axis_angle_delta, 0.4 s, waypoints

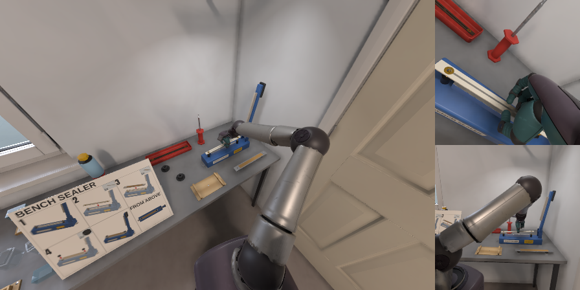R 675 -118 829, 4 -5 -100, 96 28 2, 5, tips 18 32 106, 18 60 108, 7 44 67, -10 41 59, -21 40 54. Base. Camera 22 128 1461, 71 -22 -67, -29 -96 0

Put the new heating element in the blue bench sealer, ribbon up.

position: 0.1 0.0 -0.4; rotation: -0.99 -0.12 -0.05 0.1; gripper: 0.0; thumb: 0.0 0.2 -0.2; index: 0.1 -0.5 -0.3; middle: 0.0 0.0 0.0; ring: 0.0 0.0 0.0; little: 0.1 0.0 0.1
base: 0.0 0.0 0.0
